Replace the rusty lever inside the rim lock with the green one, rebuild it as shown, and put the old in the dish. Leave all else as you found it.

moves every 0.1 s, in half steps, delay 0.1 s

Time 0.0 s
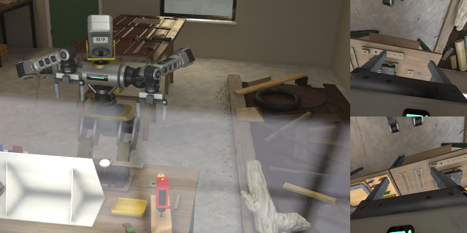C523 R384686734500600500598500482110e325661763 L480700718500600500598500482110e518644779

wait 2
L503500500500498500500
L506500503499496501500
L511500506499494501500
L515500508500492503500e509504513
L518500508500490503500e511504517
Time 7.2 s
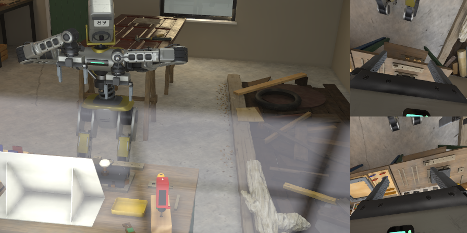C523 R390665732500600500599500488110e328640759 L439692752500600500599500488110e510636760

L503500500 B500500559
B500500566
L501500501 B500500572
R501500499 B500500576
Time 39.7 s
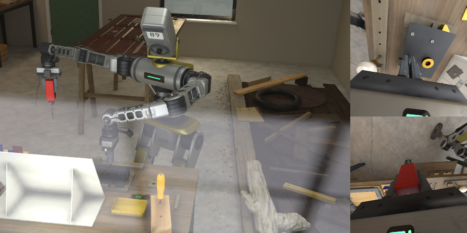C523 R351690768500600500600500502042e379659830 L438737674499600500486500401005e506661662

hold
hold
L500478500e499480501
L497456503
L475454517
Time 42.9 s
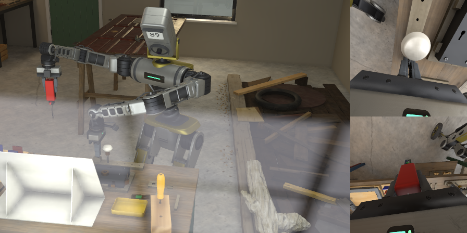C523 R351690768500600500600500503042e379659830 L419743701500600500486500401008e484667678

R548500428500450500500 L501474499500500500540e500480497
R560502412500438500500 L501448499501500501540e507466490
R566502403500432500500 L502428490504504507540e521458481
R566502401500430500500 L505422479507506513512
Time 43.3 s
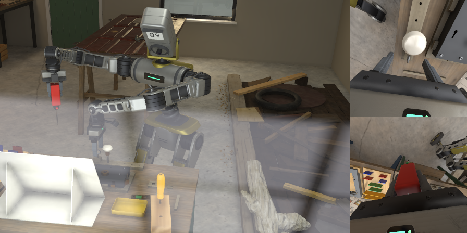C523 R362691751500600500591500542042e374659821 L419736701499600501486501401087e485663677

R566502401499430499500 L509436459512508525500
R566502401499430499500 L513456447519512535500
R567502399500430500500 L514464438520514539500
R567502399500428500500e497492391 L514468438518514540500
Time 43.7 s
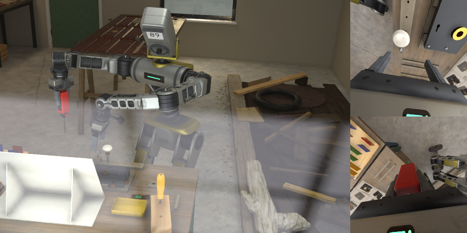C523 R376692730500600500557500582042e369659801 L421723692479597511478507403090e498658667

R567502402500428500500e505484397 L512470442517514542500e600528464
R566500403497430500500e514478397 L512470445515514540500
R565502402497430500500e521484399 L512468445514512539500
R565504402499430501500e531488395 L513472447513510537500
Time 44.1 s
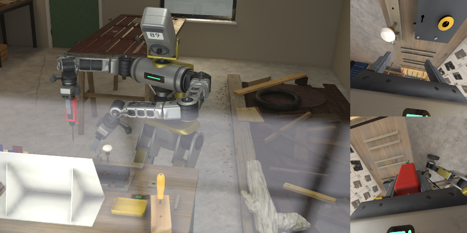C523 R391693708500600500507500600042e370656778 L424716679454585526465510407090e519664658

R566502401500430500500 L513472447511508536500
R567500399499430499500 L512472451510508534500
R566502401499430499500 L509474456510508532500
R565504402499430501500 L507478461509508530500
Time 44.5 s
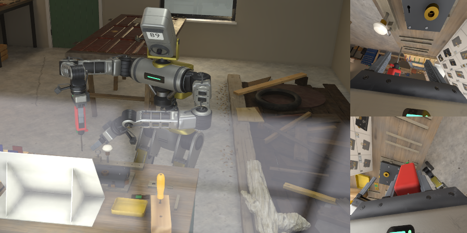C523 R405694687500600501455500590042e378654755 L427710668435567536457507410090e533672657

R563502403497432500500 L508480465506506527500
R559502410497436500500 L507482469506504524500
R544502432499452501500 L504484475505502520500
R529500454500468500500 L498490483504502516500
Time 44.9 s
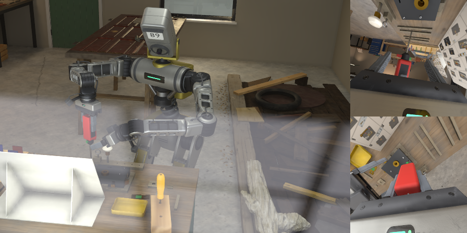C523 R418695667500600500418500558042e394653736 L428706661426552542452503412090e538679659

R512498478499484499500 L475504499502502514500
L453516511502502514500
L450522519503502509500e457518507
L460518518
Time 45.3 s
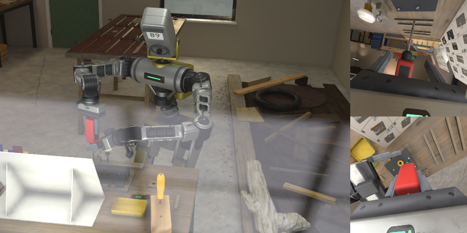C523 R421695663500600500413500549042e401653731 L422707661421543545451500413090e534685660

L474510505
L485506490
R500498500 L489500483
L492498486
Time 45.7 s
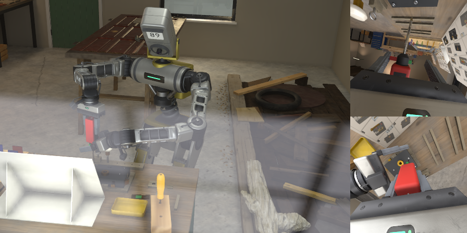C523 R421695663500600500413500549042e400653731 L416709661421542545450500413090e528686661

L493498487
hold
L504500507
L514498515
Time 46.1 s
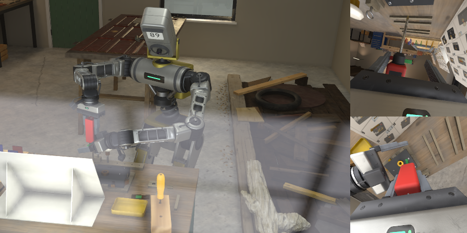C523 R421695663500600500413500549042e400653731 L415709659421542545450500413090e526686661

L537488507
L557476491
L562470478e555482492
L555472474
